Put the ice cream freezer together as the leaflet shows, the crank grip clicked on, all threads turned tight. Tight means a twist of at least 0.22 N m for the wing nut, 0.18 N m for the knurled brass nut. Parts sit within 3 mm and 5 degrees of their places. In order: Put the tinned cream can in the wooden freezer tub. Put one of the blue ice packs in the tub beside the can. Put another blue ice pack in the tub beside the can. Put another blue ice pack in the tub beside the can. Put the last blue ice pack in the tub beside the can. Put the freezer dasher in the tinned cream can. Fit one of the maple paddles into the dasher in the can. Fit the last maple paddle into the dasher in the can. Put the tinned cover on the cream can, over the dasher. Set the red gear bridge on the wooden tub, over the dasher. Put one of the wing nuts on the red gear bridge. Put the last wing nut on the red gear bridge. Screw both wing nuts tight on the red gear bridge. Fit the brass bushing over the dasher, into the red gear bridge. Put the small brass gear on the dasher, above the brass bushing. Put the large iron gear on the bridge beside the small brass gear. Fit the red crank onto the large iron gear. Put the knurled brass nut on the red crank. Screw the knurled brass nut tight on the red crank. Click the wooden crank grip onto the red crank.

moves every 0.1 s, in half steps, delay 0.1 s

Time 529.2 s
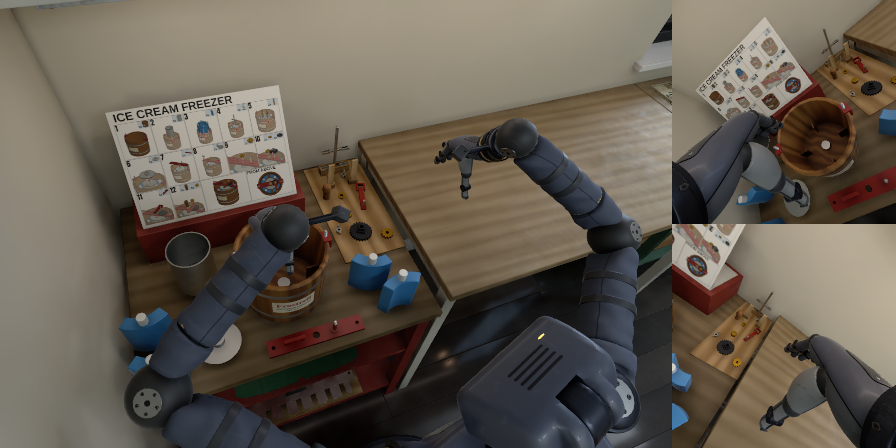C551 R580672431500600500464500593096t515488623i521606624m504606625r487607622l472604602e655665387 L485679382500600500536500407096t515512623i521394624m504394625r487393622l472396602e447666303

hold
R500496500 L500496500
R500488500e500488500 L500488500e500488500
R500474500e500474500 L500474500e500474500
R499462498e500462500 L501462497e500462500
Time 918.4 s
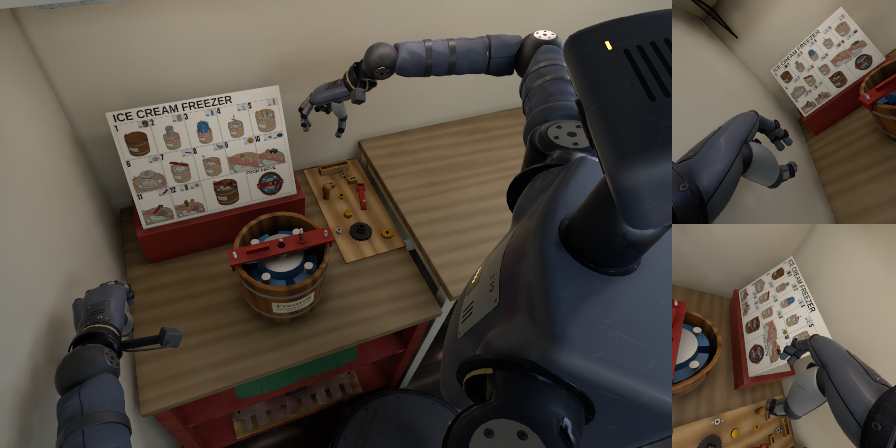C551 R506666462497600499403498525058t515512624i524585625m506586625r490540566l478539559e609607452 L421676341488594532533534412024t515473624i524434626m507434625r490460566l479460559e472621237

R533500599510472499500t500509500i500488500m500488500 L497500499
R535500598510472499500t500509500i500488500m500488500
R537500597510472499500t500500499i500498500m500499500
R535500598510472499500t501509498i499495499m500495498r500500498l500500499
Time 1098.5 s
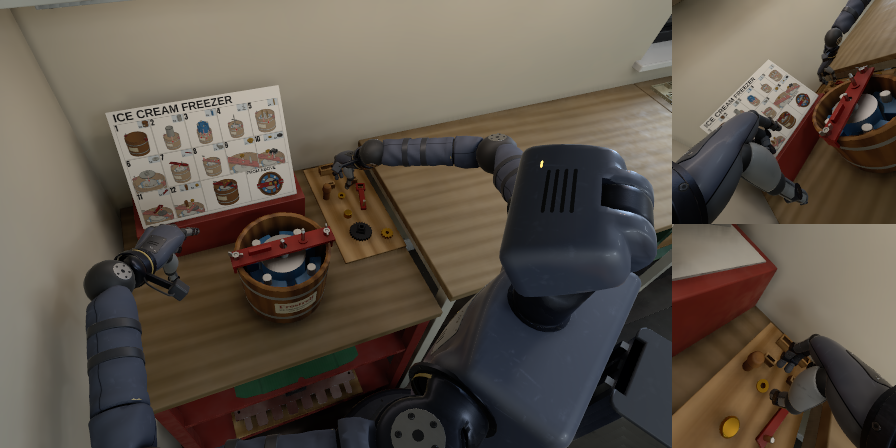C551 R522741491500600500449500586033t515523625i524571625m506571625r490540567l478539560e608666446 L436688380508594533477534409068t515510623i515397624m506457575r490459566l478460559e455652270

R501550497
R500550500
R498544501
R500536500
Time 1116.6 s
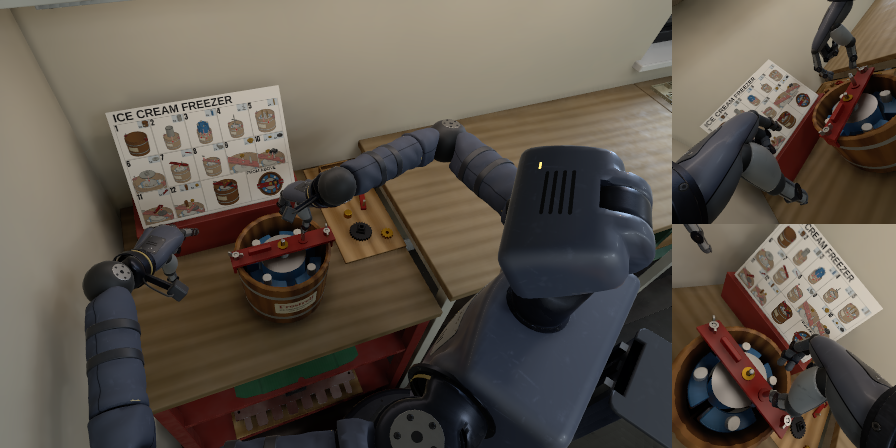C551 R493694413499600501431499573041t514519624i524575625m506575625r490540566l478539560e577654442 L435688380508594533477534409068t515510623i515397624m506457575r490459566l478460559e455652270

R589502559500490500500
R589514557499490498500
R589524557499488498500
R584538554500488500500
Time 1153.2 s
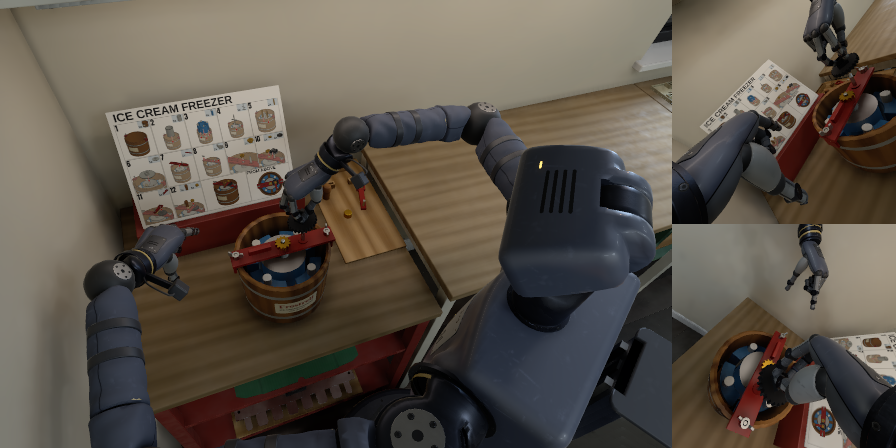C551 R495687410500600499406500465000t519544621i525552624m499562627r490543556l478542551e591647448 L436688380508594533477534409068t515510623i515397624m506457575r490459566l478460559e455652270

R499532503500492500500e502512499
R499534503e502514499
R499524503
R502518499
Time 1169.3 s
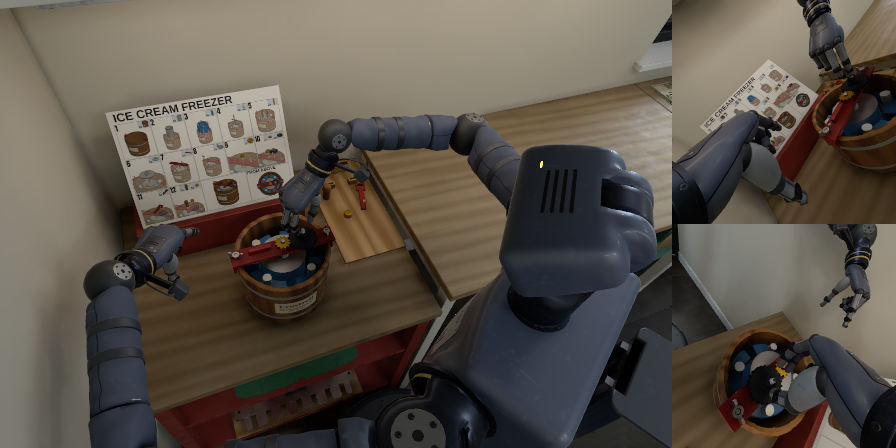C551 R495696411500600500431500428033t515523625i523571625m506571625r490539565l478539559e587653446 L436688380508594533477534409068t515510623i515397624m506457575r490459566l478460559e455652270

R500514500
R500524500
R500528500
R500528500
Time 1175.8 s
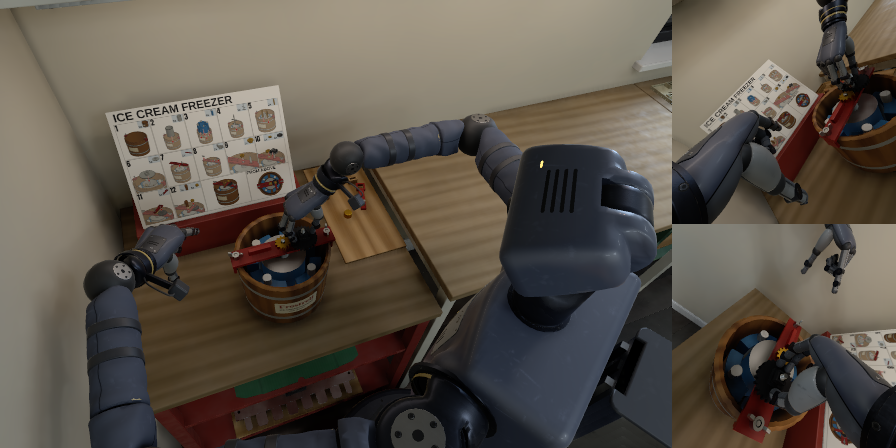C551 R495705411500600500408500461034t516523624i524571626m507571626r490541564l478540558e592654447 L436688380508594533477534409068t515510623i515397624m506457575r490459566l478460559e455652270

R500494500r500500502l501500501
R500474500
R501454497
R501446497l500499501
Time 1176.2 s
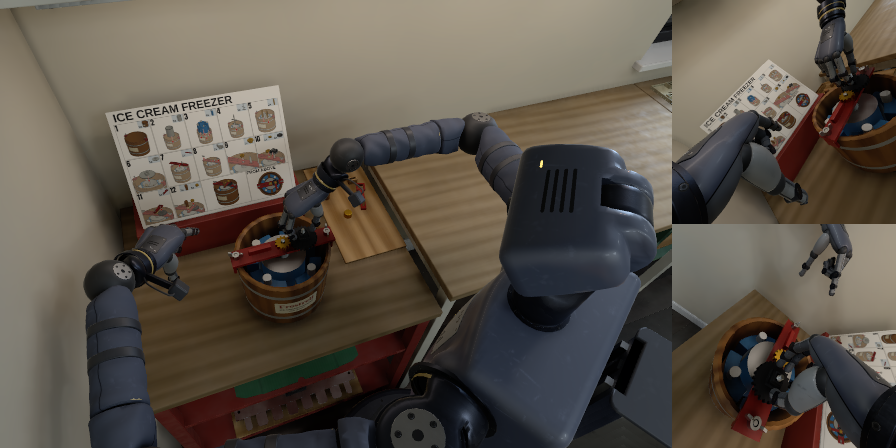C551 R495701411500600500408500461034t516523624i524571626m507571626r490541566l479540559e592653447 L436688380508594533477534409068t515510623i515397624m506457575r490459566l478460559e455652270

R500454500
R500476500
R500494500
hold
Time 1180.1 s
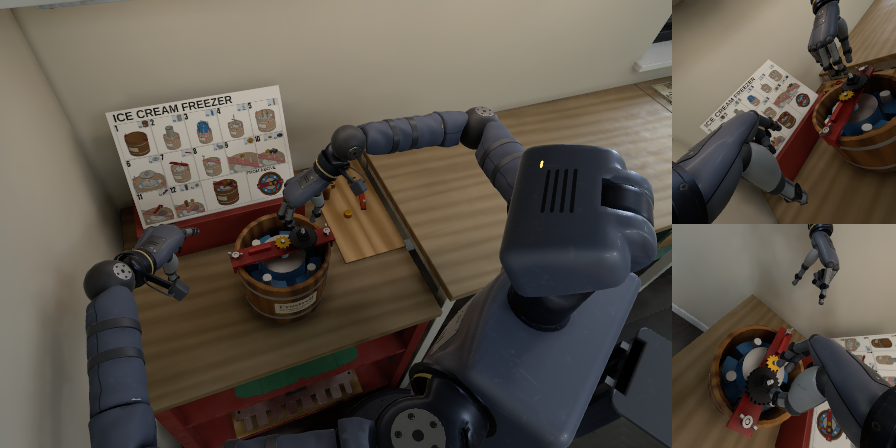C551 R495694412500600500408500462032t515523624i524571626m507570626r490541566l478539560e592650447 L436688380508594533477534409068t515510623i515397624m506457575r490459566l478460559e455652270

R505508572500506500500t500502500m500497499
R508516592501508502500t500503499i500497499m500498499
R512524597499510503500t500508498i500496499m500496499r500500498l501501498
R518528597498510501500t500501500i500501500m499500500r500499500l501500500
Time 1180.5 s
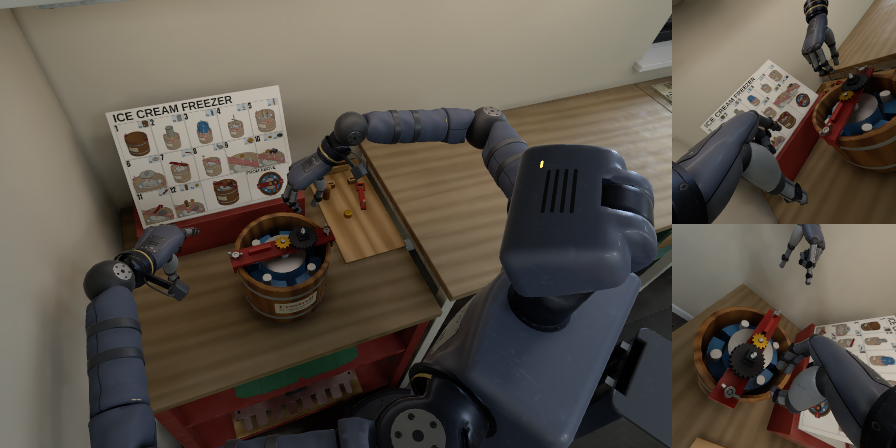C551 R497697430499600500406499467023t515528624i523566625m506566624r490541566l478539559e598651448 L436688380508594533477534409068t515510623i515397624m506457575r490459566l478460559e455652270

R527534592500508500500t500505499i500499500m500498500r500500499l500500499
R535538585502508499500t500496501i500502501m500502501r500500501l500500501e532510502
R544542580500510500500e540508501
R549546576501510502500
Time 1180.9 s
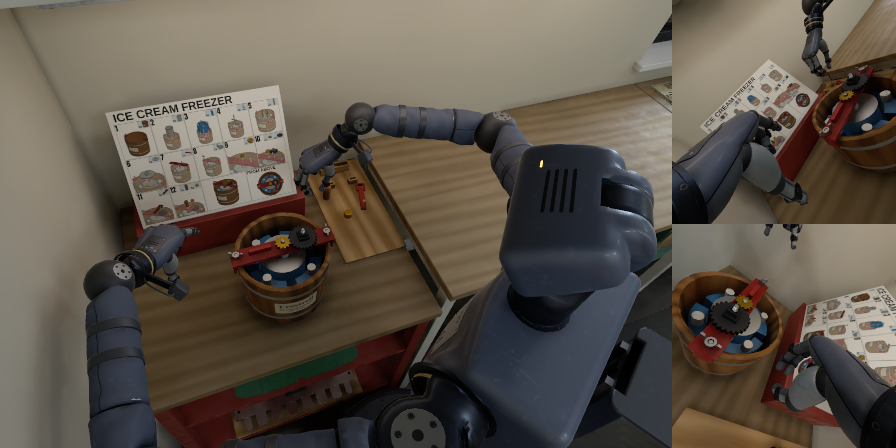C551 R502703447500600500404500472022t515529624i523566625m506566625r490540565l478539559e603653448 L436688380508594533477534409068t515510623i515397624m506457575r490459566l478460559e455652270

R552548573501508502500
R555548570500508500500
R557550567500510500500
R555550568500510500500
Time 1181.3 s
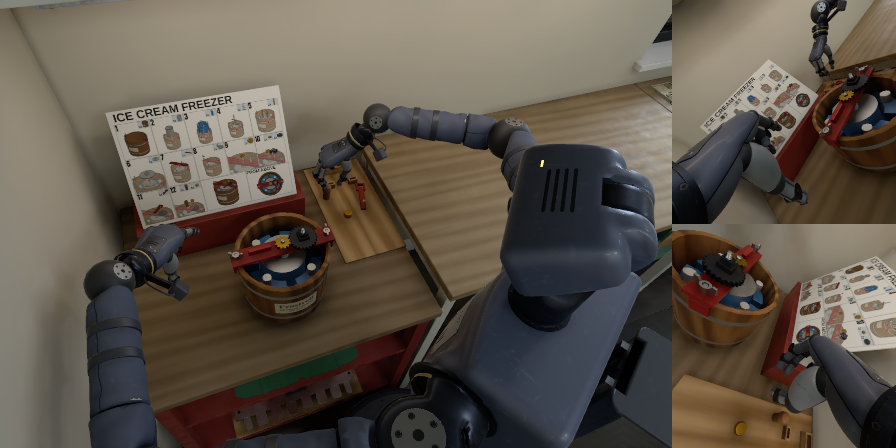C551 R514714462499600499402499479026t515527624i523567625m506567625r490540566l479539560e612656448 L436688380508594533477534409068t515510623i515397624m506457575r490459566l478460559e455652270

R555550568500508500500
R555548570502508499500e520510496
R557550569502508499500e514508497
R555548568500508500500
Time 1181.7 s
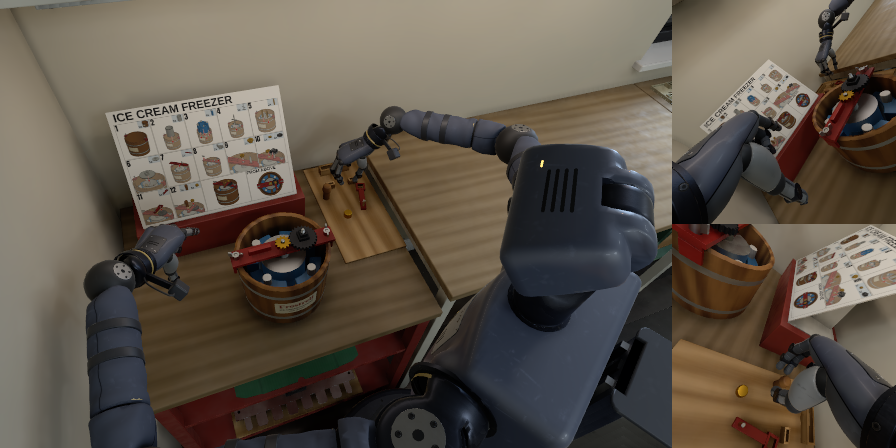C551 R526725477499600500401499485026t515527624i523567625m506567625r490540566l479539560e617660447 L436688380508594533477534409068t515510623i515397624m506457575r490459566l478460559e455652270

R555548568501508502500
R551548565501508502500
R539546546500506500500
R522540526500504500500
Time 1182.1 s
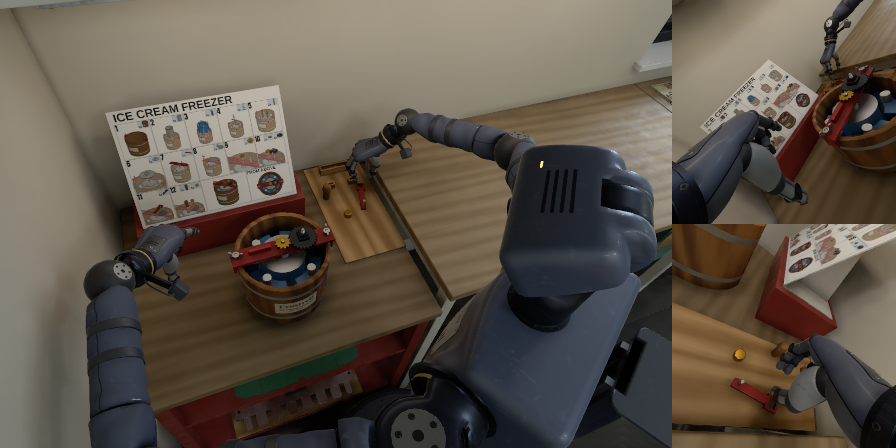C551 R538735491498600499400498491026t515527624i523567625m506567625r490540566l479539560e618664446 L436688380508594533477534409068t515510623i515397624m506457575r490459566l478460559e455652270

R508524512
hold
hold
hold
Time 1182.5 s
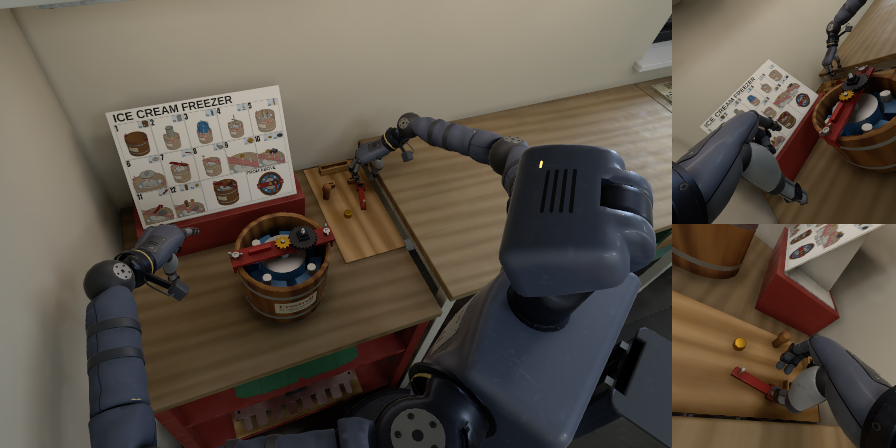C551 R539739494498600499400498492026t515527624i523567625m506567625r490540566l479539560e616667445 L436688380508594533477534409068t515510623i515397624m506457575r490459566l478460559e455652270

hold
hold
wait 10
R500526500
R499550498501500497500
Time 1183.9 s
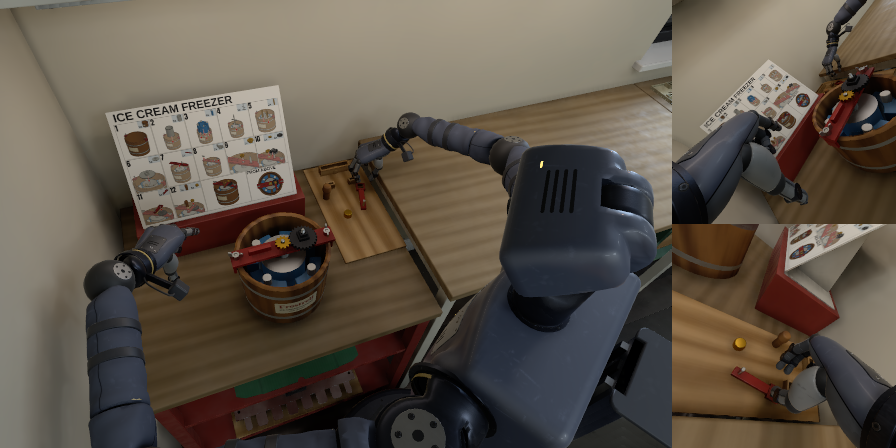C551 R539739494498600500400498492026t515527624i523567625m506567625r490540566l479539560e616667445 L436688380508594533477534409068t515510623i515397624m506457575r490459566l478460559e455652270

R499562498
R498558501
R500552500
R500540500
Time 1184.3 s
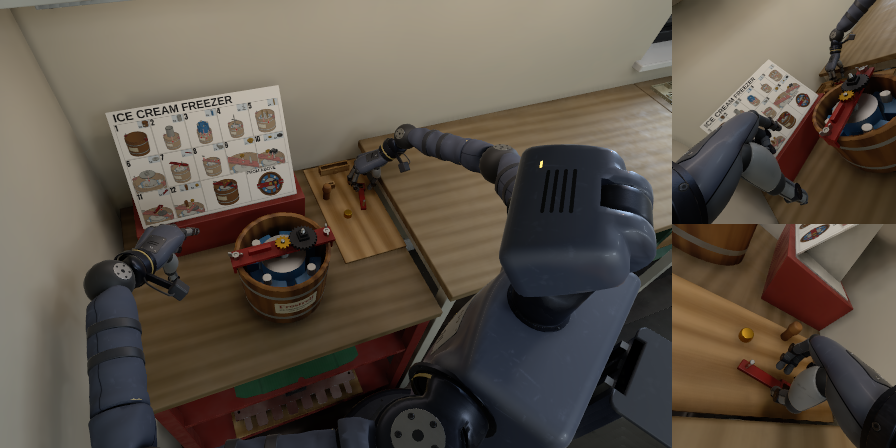C551 R539751494499600500400499492026t515527624i523567625m506567625r490540566l479539560e610673443 L436688380508594533477534409068t515510623i515397624m506457575r490459566l478460559e455652270

R500522500
hold
R500500500
Rt500504500i500496500m500496500
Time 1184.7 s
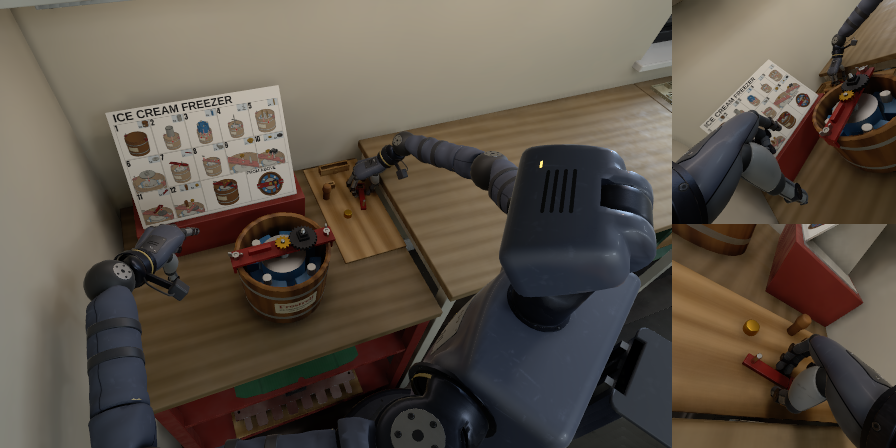C551 R539757494499600500400499492026t515527624i523567625m506567625r490540566l479539560e607677442 L436688380508594533477534409068t515510623i515397624m506457575r490459566l478460559e455652270

Ri500495500m500495500
Rt500504500i500495500m500495500
Rt500504500i500495500m500495500
Ri500495500m500495500
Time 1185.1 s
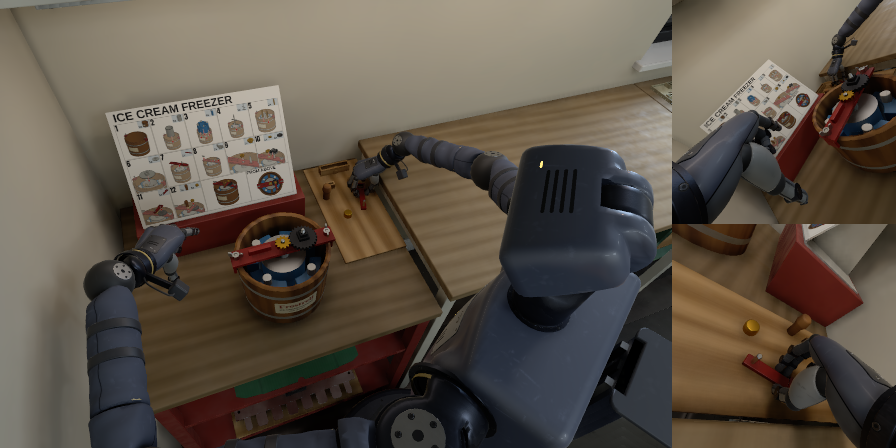C551 R539757494499600500400499492017t515530624i523562625m506563625r490540566l479539560e607677442 L436688380508594533477534409068t515510623i515397624m506457575r490459566l478460559e455652270

Rt500499500i500499500m500499500
R500502500t500507498i500497498m500497498r500500499l500500499
Rt501515495i499494497m500495497r500500497l501500497
Rt502520493i499491497m499492496
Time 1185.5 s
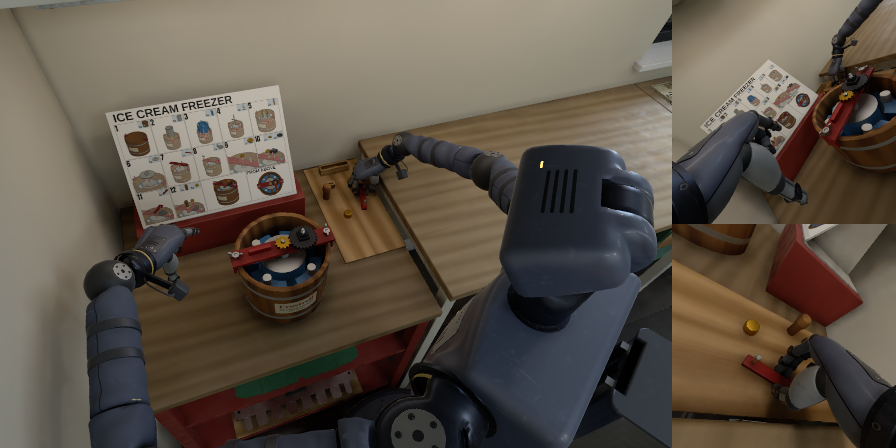C551 R539757494499600500400499492014t515531624i524560625m507560625r490540565l479539558e606677442 L436688380508594533477534409068t515510623i515397624m506457575r490459566l478460559e455652270

Rr500500497
Ri498491497m499491496r500500497l501500498
Rl501500498
Rr500500497l500500498
Rl500500498
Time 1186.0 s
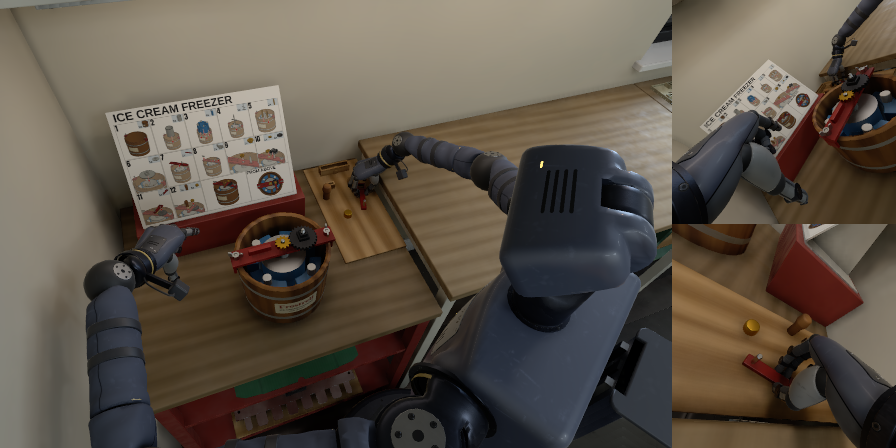C551 R539757494499600500400499492013t515532624i523560625m506560625r490540561l479539555e606677442 L436688380508594533477534409068t515510623i515397624m506457575r490459566l478460559e455652270

Rr500501497l500500498
hold
Rr500501498l500501498
hold
hold
Rm500492497r500501499l500501499
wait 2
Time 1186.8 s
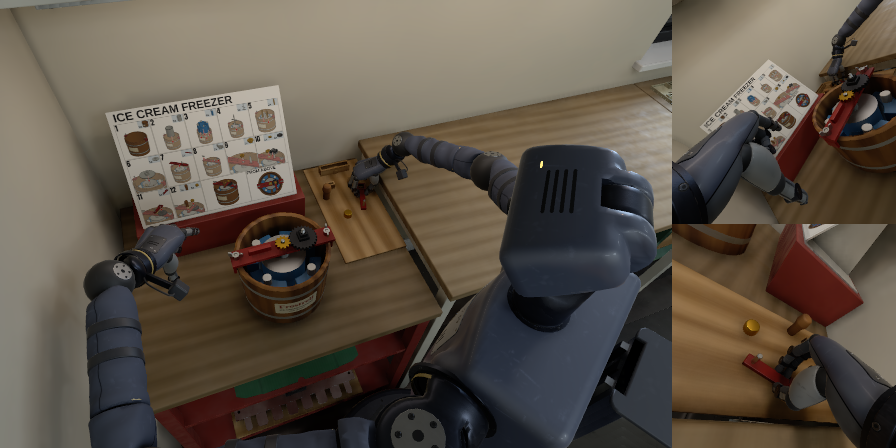C551 R539757494499600500400499492013t515532624i523560625m506560625r490542557l478541551e606677442 L436688380508594533477534409068t515510623i515397624m506457575r490459566l478460559e455652270

R502478499r499501499l500501500
R500458494e532470514
R493444473500498500500
R488442447500496500500
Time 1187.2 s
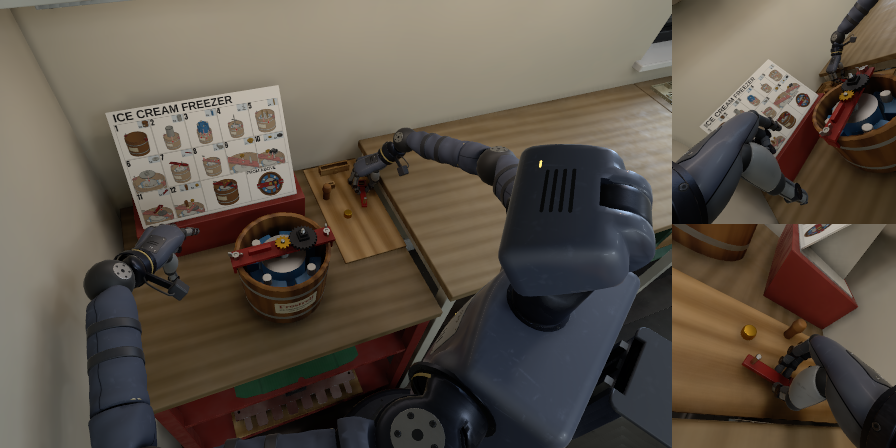C551 R539750491499600500400499492013t515532624i523560625m506560625r490543556l478542551e613672444 L436688380508594533477534409068t515510623i515397624m506457575r490459566l478460559e455652270

R486438427498494501500
R482434415498492501500
R480436410500490500500
R478436410500490500500
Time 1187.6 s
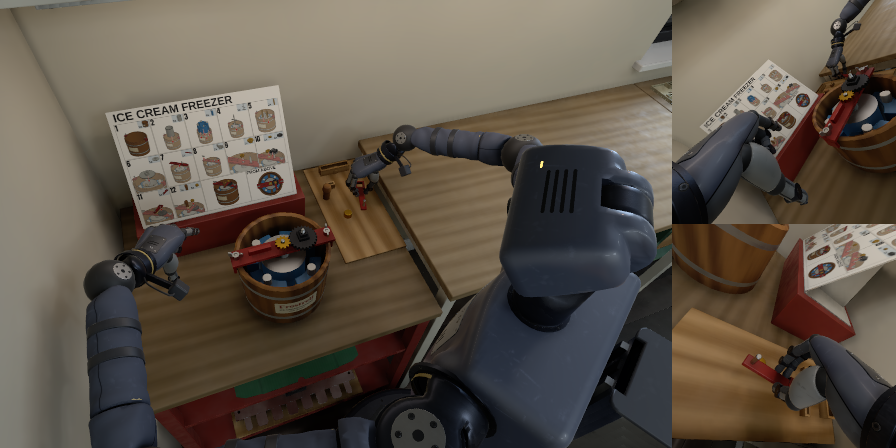C551 R535736474499600501401499486013t515532624i523560625m506560625r489543556l478542551e625663445 L436688380508594533477534409068t515510623i515397624m506457575r490459566l478460559e455652270

R479436412498490501500e526466502
R481434412498492501500e518468502
R481436412498492501500e511474502
R481436412498492501500e505480503
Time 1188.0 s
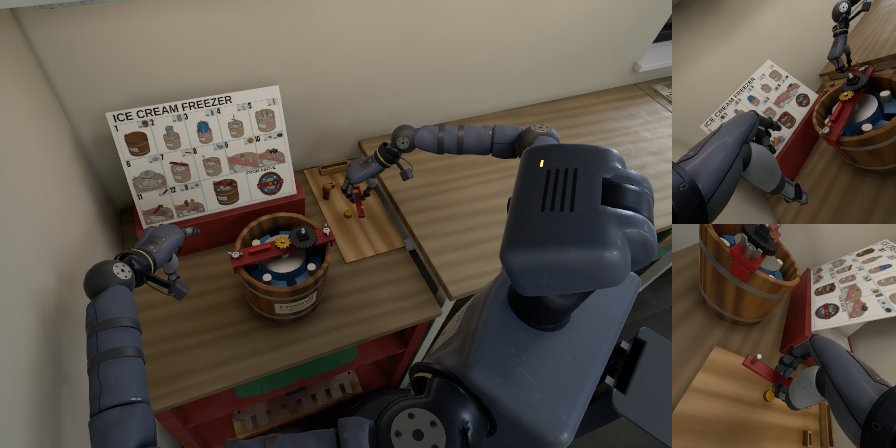C551 R531724458499600500402499481013t515532624i523560625m506560625r489543556l478542551e629658445 L436688380508594533477534409068t515510623i515397624m506457575r490459566l478460559e455652270

R479436412498490501500e499480504
R472436412498490501500
R467440414500492500500
R459442415499492498500
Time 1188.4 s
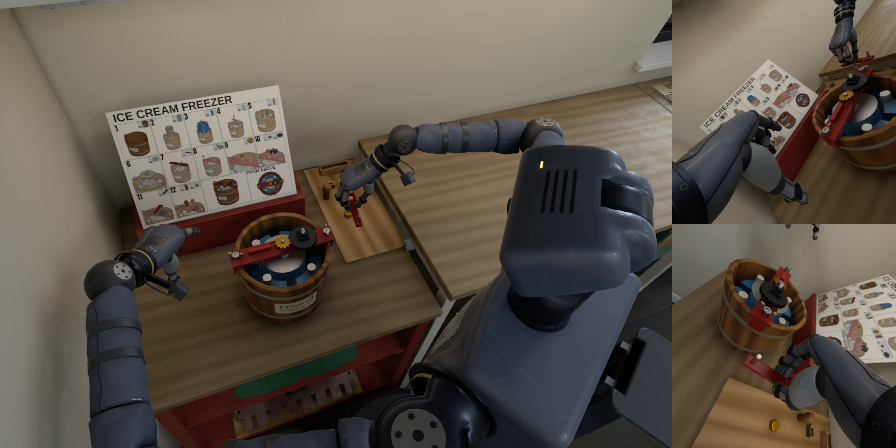C551 R526711439498600500403498474013t515532624i523560625m506560625r489543556l478542551e629654446 L436688380508594533477534409068t515510623i515397624m506457575r490459566l478460559e455652270

R449446418497492499500
R442450421498490501500
R438454422500490500500
R436454424500492500500e413488504
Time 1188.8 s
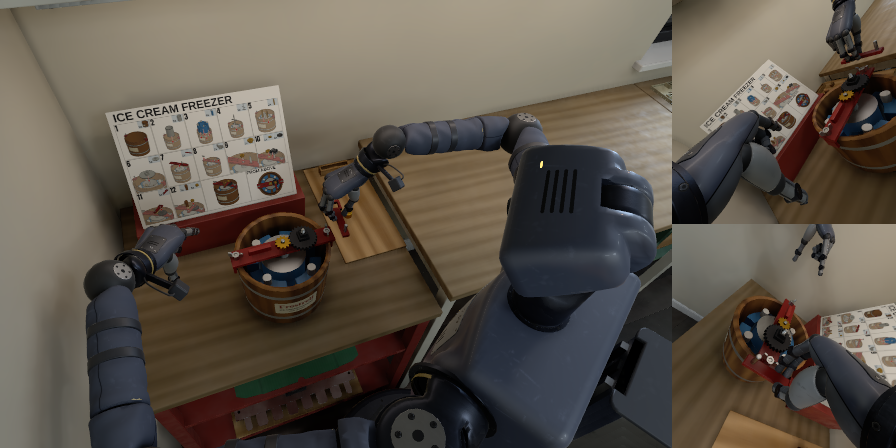C551 R514700421499600500405499468013t515532624i523560625m506560625r489543556l478542551e617653448 L436688380508594533477534409068t515510623i515397624m506457575r490459566l478460559e455652270

R435454425498492501500e411484500
R436458429500492500500
R451476443500494500500
R469492464501496502500
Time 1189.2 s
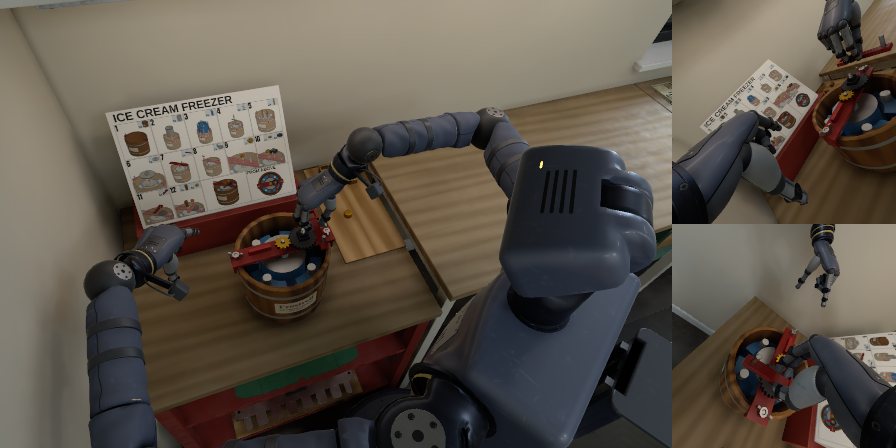C551 R501691406499600500407499462013t515532624i523560625m506560625r489543556l478542551e598650448 L436688380508594533477534409068t515510623i515397624m506457575r490459566l478460559e455652270

R486502484
hold
hold
hold
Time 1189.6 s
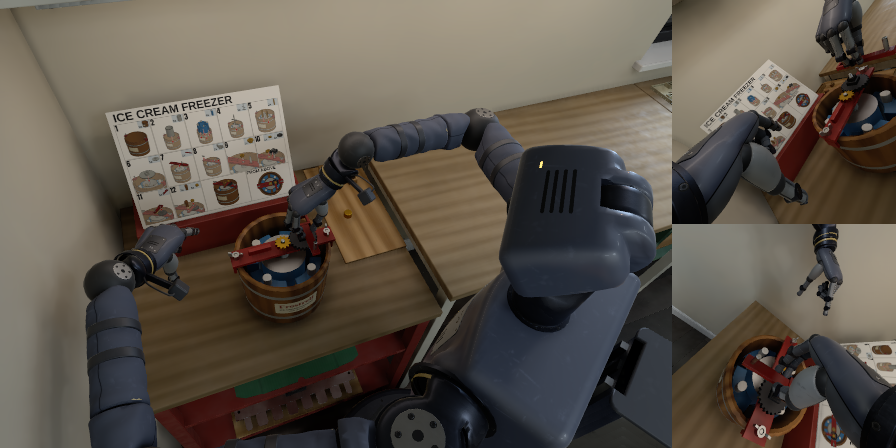C551 R498691403499600500408499461013t515532624i523560625m506560625r489543556l478542551e592650447 L436688380508594533477534409068t515510623i515397624m506457575r490459566l478460559e455652270

hold
hold
hold
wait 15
R508520497503500509500
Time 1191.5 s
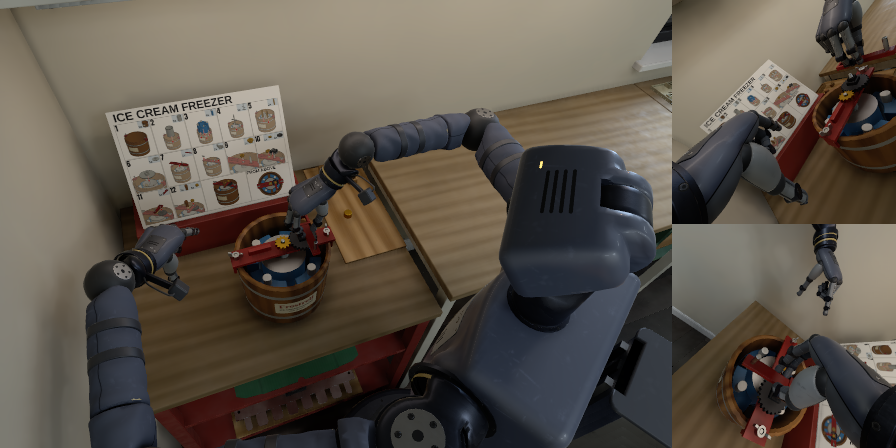C551 R498691403499600500408499461013t515532624i523560625m506560625r489543556l478542551e592651447 L436688380508594533477534409068t515510623i515397624m506457575r490459566l478460559e455652270

R513540496506500517500
R514542497505500515500
R508532499503500509500
R502524499
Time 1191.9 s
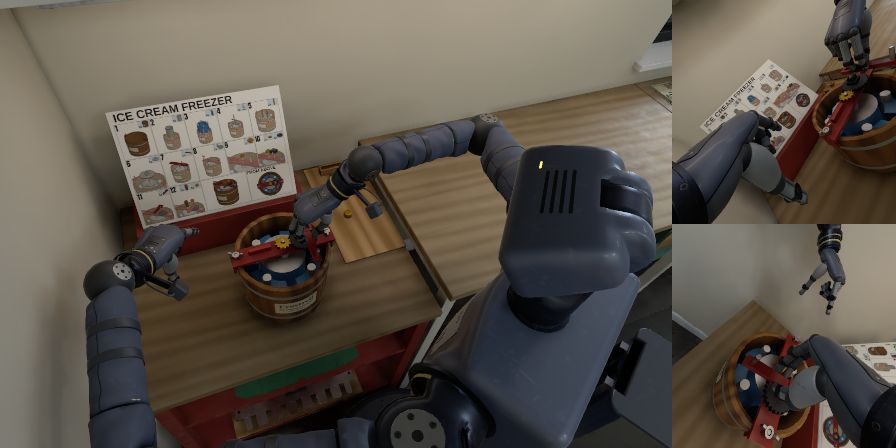C551 R500698402489599503408491461013t515532624i523560625m506560625r489543556l478542551e598656448 L436688380508594533477534409068t515510623i515397624m506457575r490459566l478460559e455652270

R499514498t501518494i499491497m499491496
R497506499
R496502501
hold
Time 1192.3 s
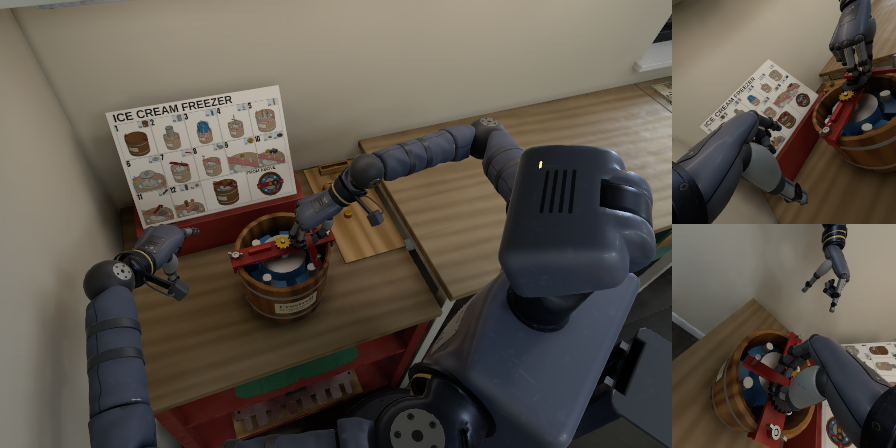C551 R499701402488599504408491461013t515532624i523560625m506560625r489543556l478542551e597657447 L435688380508594533477534409068t515510623i515397624m506457575r490459566l478460559e455652270

R497500503
R494500502
R494500502
R496502501496500493500
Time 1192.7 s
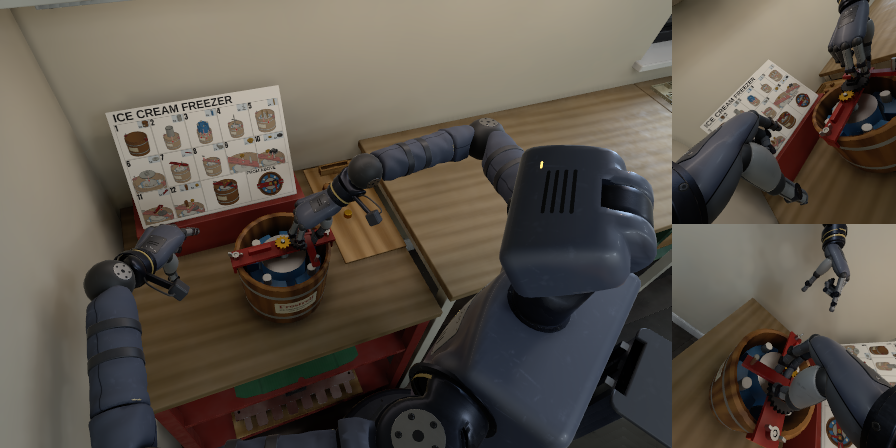C551 R498701403488599503408491461013t515532624i524560625m506560625r489543556l478542551e597657447 L436688380508594533477534409068t515510623i515397624m506457575r490459566l478460559e455652270

R499504503493500485500
R499506503492500482500
R499508503494500481500t501505498m500495498
R499506503t501498501i500499500m500500501r500500501
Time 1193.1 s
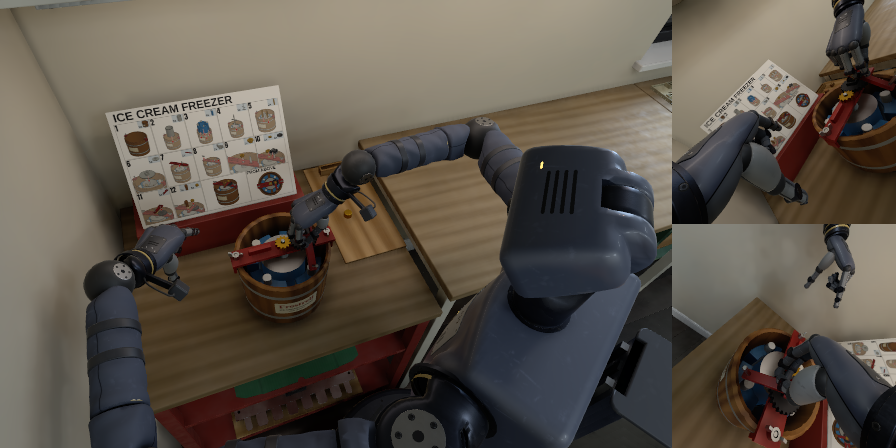C551 R498702402498600499408498461000t515545620i523554623m505553622r489543556l478542551e592656447 L436688380508594533477534409068t515510623i515397624m506457575r490459566l478460559e455652270

Rt500494503i500501501m501503502r500499502l501499502
Rm501502502r500499503l501499503
Rt500498501i500500501r500499503l501499503
Rt500502500i500498500m500498500
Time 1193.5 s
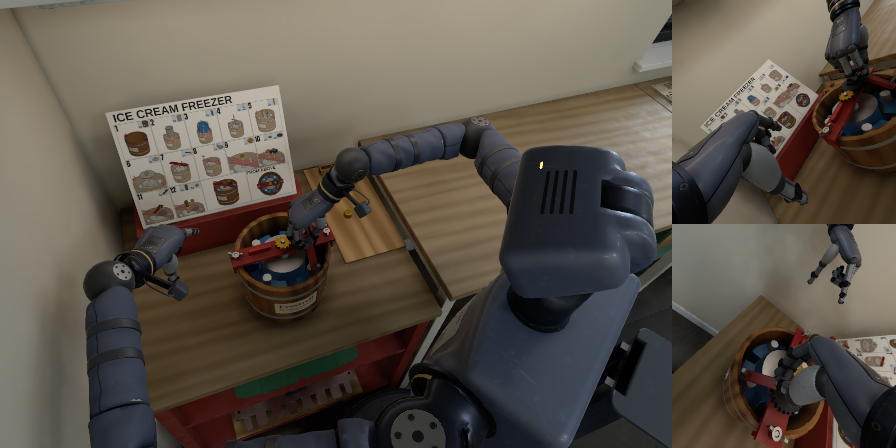C551 R498703403502600498408501461000t516541622i523555624m506556624r490542558l478541553e592656447 L436688380508594533477534409068t515510623i515397624m506457575r490459566l478460559e455652270

Rt500503499i500497499m499497499r500500499l501500500
Rr500501498l500500498
Rm500497499r500501497
Ri500499500l500501498
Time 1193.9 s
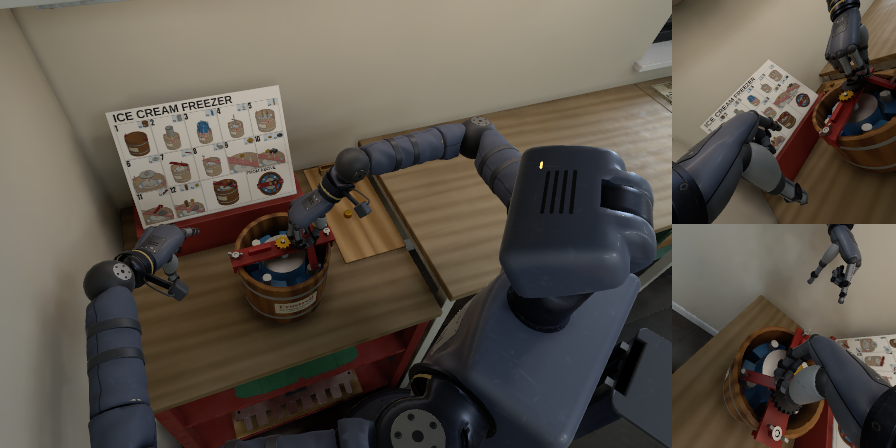C551 R498703403502600498408501461000t516542622i523553624m506555624r490542558l478541553e592656447 L436688380508594533477534409068t515510623i515397624m506457575r490459566l478460559e455652270

Rr500501498
Rl500501499
hold
hold
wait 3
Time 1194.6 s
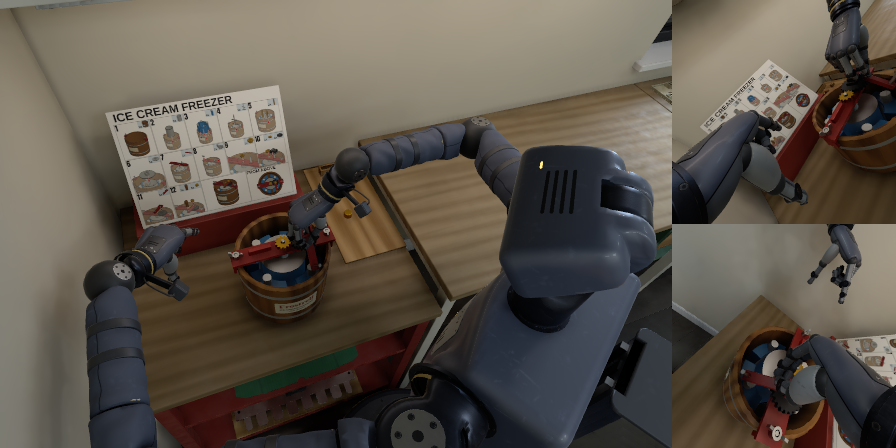C551 R498703403502600498408501461000t516542622i523553624m507555624r490543556l478542551e592656447 L436688380508594533477534409068t515510623i515397624m506457575r490459566l478460559e455652270

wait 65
Li500499500
Lt500501500i503499500m500499511
Li506499500m499487533
Lt500502500i507498500m499458547
Li506498500m500444537
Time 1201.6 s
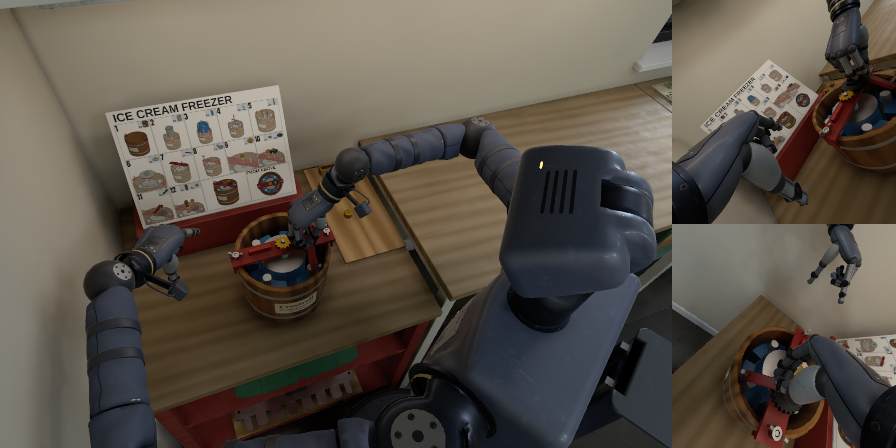C551 R498703403502600498408501461000t517542622i523553624m507555624r490543556l478542551e592656447 L436688380508594533477534409070t515511623i518397625m506456589r490459566l478460559e455652270

Li503497499m501452517
Lm501473502
hold
hold
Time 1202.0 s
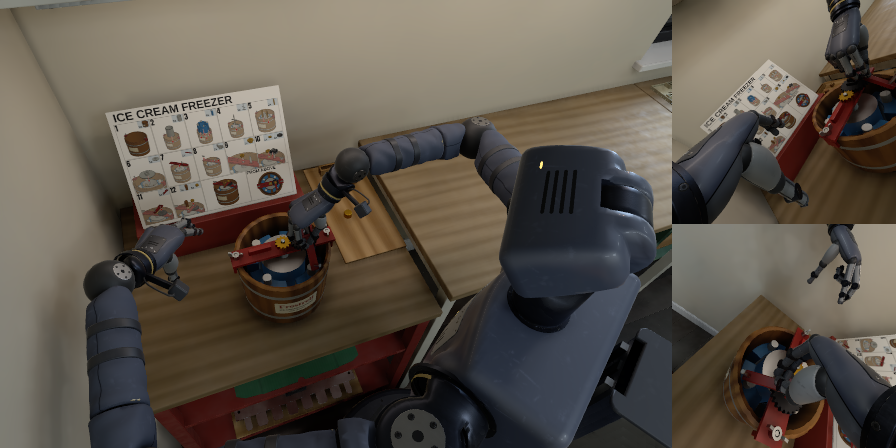C551 R498703403502600498408501461000t517542622i523553624m507555624r490543556l478542551e592656447 L436688380508594533477534409096t515512623i524394624m506398626r490459566l478460559e455652270

hold
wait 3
L525502498499506509500t500489501i500510501m500507500
L552506493498510518500t500484501i500516501m500512500
Rt499502500i500498500m499497499 L573506490498514524500t500485501i500514501m500512500
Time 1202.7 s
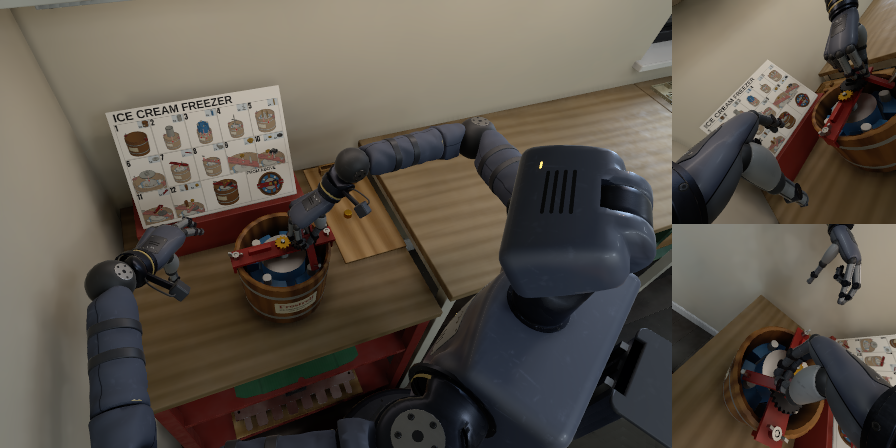C551 R498703403502600498408501461000t517542622i523553624m507555624r490543556l478542551e592656447 L437689380507594533475533409096t515510624i523397625m506396625r490459566l478460559e455652270

Ri500499500m499498499 L583508489497518528500t500488500i500512500m500512500
Ri500498500 L589510489498518530500t500486500i500512500m500512500e502476476
Rm500497499 L589510489498518530500t500486500i500511500m500512500
Rt500503499i499497499m500496499 L588510491497520528500t500488500i500512500m500512500
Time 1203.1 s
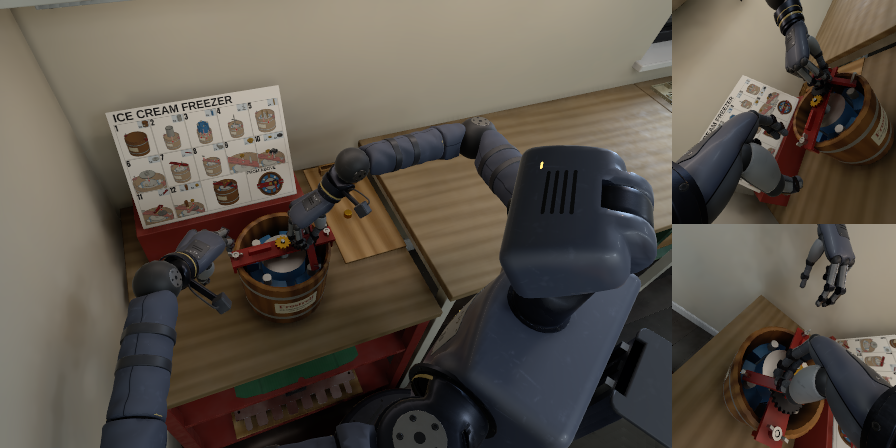C551 R498702402502600498408501461000t516542622i523553625m506555624r490543556l478542551e592656447 L454690377491595531459525412062t515491624i523416626m506412625r490459566l478460559e455648264

Rt500505498i499497498m500495498 L587512496495520529500t500491500i500510500m500512500
Rt500507497i499496498m500494497 L583514502498518530500t500498500i500505500m500510500
Rt500509497i499495498m500494497 L578514507499518530500t500498500i500503500m500505500
Rt501510496i499494498m499493497 L573516511503520527500t500497499i500503499
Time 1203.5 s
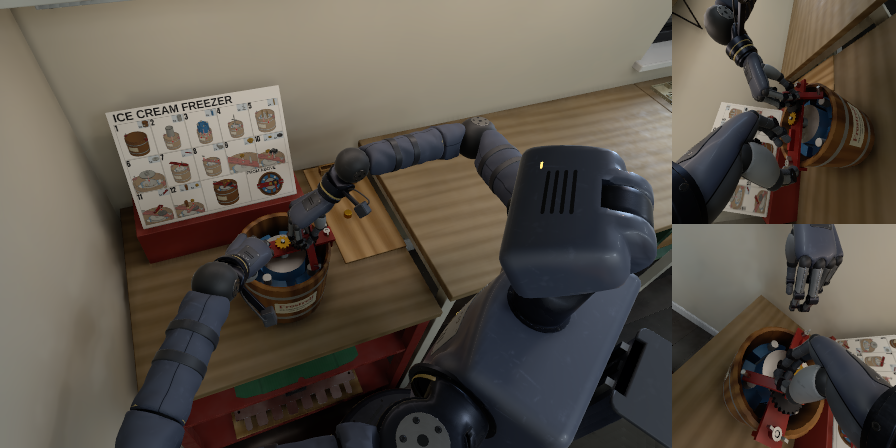C551 R498703402502600498408501461000t516543622i523552624m506554624r490543556l478542551e592656447 L474693376472590532441510420036t515479624i523428626m506428625r490459566l478460559e455645266

Rt501511495i498493497 L568516513506522525500t501482496i499511498m500507498r500500498l501500499
Rm499493496 L563518517509524527500t500496499i500503499m500503499r500501500l501500500
Rt501511496m500492496 L562518521509524527500t501486497i500506499m500508498r500500498l501500499
Rt501510496i499492497 L563520525509522527500t499508502i501494501m500497501r500500501l500500501
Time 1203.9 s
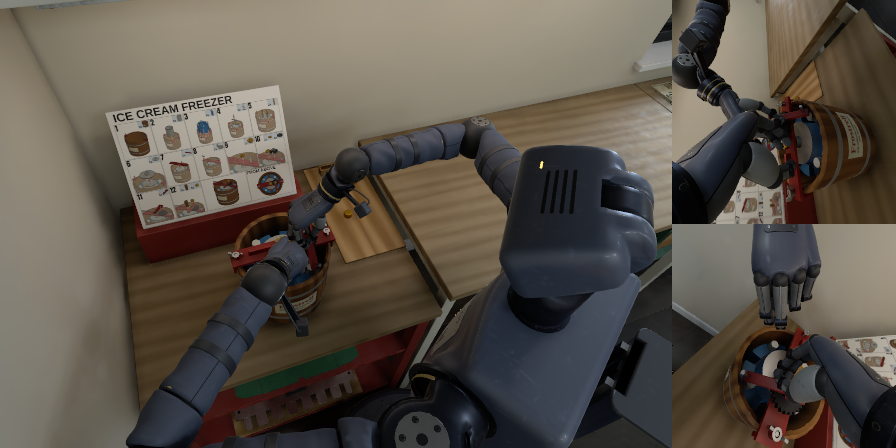C551 R498702402502600498408501461000t516545621i523553624m506553624r490543556l478542551e592656447 L486696379462583540429502430019t516468622i523435624m506433624r490460565l479460559e454648272

L564522527507522527500
Rt501510496 L562520528507522527500t499510502
L560520526508522525500e505520558
L552518523507520521500e507518551
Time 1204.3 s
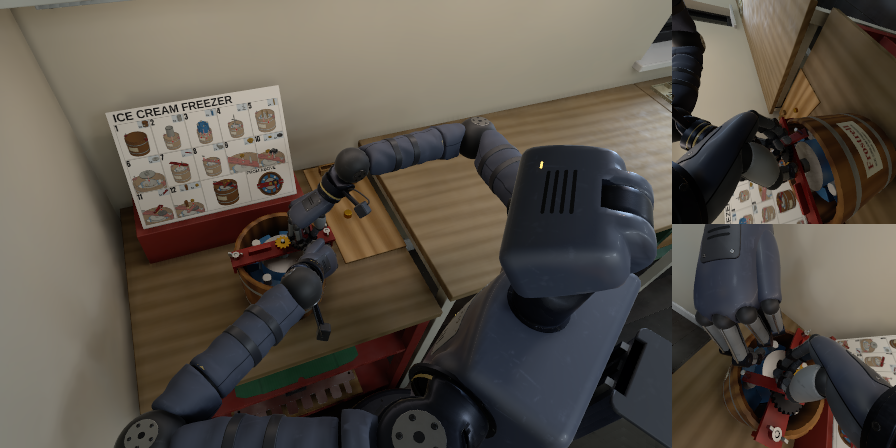C551 R498702402501600498408501461000t516546621i524552624m507553624r490543556l478542551e592656447 L499700385454572552419490442029t515475624i524430625m506430625r490460566l478460559e454654283

L542514518506516519500e507518540
L525508511504510511500
Rt501511495
hold
